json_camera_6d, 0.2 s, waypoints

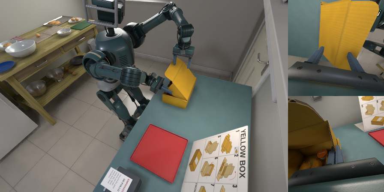R 168 -28 898, 87 47 -17, -48 68 -56, 2. L 233 -195 888, 9 66 74, -87 -31 38, 75. Base. Camera 755, -7 -68 -73
{"right": {"position": [0.168, -0.028, 0.898], "rotation": [0.145, -0.565, -0.812, -0.478, 0.679, -0.558], "gripper": 0.002}, "left": {"position": [0.233, -0.195, 0.888], "rotation": [-0.479, 0.681, -0.554, -0.874, -0.307, 0.378], "gripper": 0.075}, "base": [0.000, 0.000, 0.000]}

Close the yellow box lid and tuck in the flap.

{"right": {"position": [0.169, -0.028, 0.897], "rotation": [0.169, -0.554, -0.815, -0.489, 0.671, -0.557], "gripper": 0.000}, "left": {"position": [0.222, -0.176, 0.919], "rotation": [-0.434, 0.684, -0.586, -0.896, -0.258, 0.362], "gripper": 0.075}, "base": [0.000, 0.000, 0.000]}
